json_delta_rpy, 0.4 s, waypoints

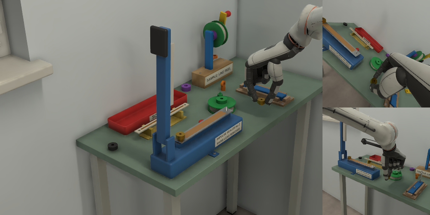R 407 -453 73, 0 1 -100, 99 -12 0, 9, tips 22 45 176, 23 86 178, 10 64 89, -15 60 80, -31 60 72. Camera 23 1018 831, 40 -79 -46, -90 -43 -4

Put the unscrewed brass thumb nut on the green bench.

{"arm": {"position": {"x": -2.0, "y": -3.1, "z": -46.9}, "rotation": {"roll": -0.5, "pitch": 0.2, "yaw": -0.1}, "grip": 0.00, "thumb": {"thumb_x": 0.6, "thumb_y": 8.3, "thumb_z": -2.3}, "index": {"index_x": 1.2, "index_y": -8.5, "index_z": -2.4}, "middle": {"middle_x": 0.0, "middle_y": 0.0, "middle_z": -0.1}, "ring": {"ring_x": 0.1, "ring_y": 0.0, "ring_z": 0.1}, "little": {"little_x": 0.9, "little_y": -0.9, "little_z": 0.5}}}
